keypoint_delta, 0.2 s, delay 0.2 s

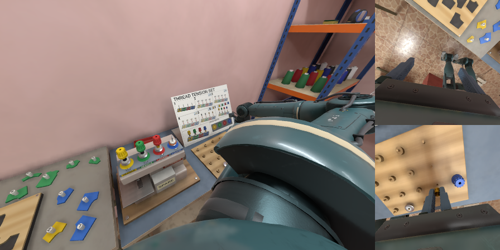R 264 496 492, 0 100 -1, 86 0 51, 13. L -436 228 -158, 0 100 0, 63 0 78, 110. Base. Head -51 37. Camera 1340, 0 60 80, 100 0 0

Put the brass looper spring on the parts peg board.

R499517500504500503497500498 L500500500 B500500500 E501500
